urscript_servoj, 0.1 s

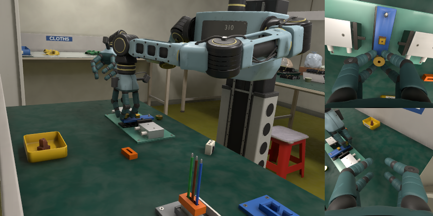R joints -42 46 50 130 94 -63 56, 406 -351 141, 65 48 -59, 59 -81 0, 24, tips 19 -20 131, 19 20 131, -19 21 131, -19 -20 131. L joints 76 -4 -82 70 -107 93 160, 452 -96 50, 0 0 -100, 4 100 0, 8, tips 18 12 131, 19 -12 131, -19 -11 131, -19 12 131. Torso joints 639. Base. Camera 934 649 319, -63 -73 -27, -77 64 6
servoj([-0.7275, 0.8103, 0.8733, 2.2771, 1.6365, -1.0991, 0.9702]) # right
rq_move(200) # right
set_thumb([0.019, -0.020, 0.131]) # right
set_index([0.019, 0.020, 0.131]) # right
set_middle([-0.019, 0.021, 0.131]) # right
set_ring([-0.019, -0.020, 0.131]) # right
servoj([1.3178, -0.0780, -1.4350, 1.2136, -1.8624, 1.6244, 2.7997]) # left
rq_move(237) # left
set_thumb([0.018, 0.012, 0.131]) # left
set_index([0.019, -0.012, 0.131]) # left
set_middle([-0.019, -0.011, 0.131]) # left
set_ring([-0.019, 0.012, 0.131]) # left
set_torso([0.639])
set_base([0.000, 0.000, 0.0000])

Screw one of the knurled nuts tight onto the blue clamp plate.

rq_move(199) # right
set_middle([-0.019, 0.021, 0.132]) # right
set_ring([-0.019, -0.021, 0.132]) # right
servoj([1.3102, -0.0812, -1.4257, 1.2082, -1.8734, 1.6306, 2.9383]) # left
set_thumb([0.018, 0.013, 0.131]) # left
set_base([0.000, 0.000, 0.0003])
